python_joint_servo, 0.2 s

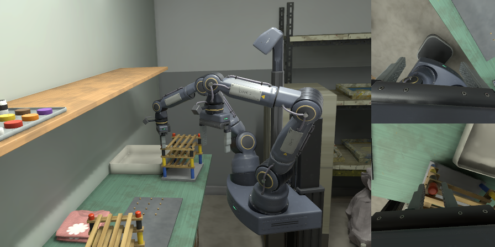R joints -7 28 -51 82 6 67 -45, 438 -471 206, 0 0 -100, 9 -100 0, 33. L joints -54 -12 -27 96 -23 104 54, 297 241 410, 0 0 -100, 50 -87 0, 110. Torso joints 566. Base. Camera 556 1429 793, -13 -96 -24, -99 14 -4
right.servo_j([-0.115, 0.487, -0.883, 1.431, 0.103, 1.165, -0.787])
right.gripper.move(0.033)
left.servo_j([-0.941, -0.206, -0.463, 1.668, -0.409, 1.810, 0.947])
left.gripper.move(0.110)
torso.move(0.566)
base.move(0.000, 0.000, 0.000)

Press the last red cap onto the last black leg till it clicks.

right.servo_j([-0.138, 0.463, -0.891, 1.398, 0.082, 1.219, -0.769])
left.servo_j([-0.941, -0.206, -0.463, 1.669, -0.409, 1.809, 0.947])
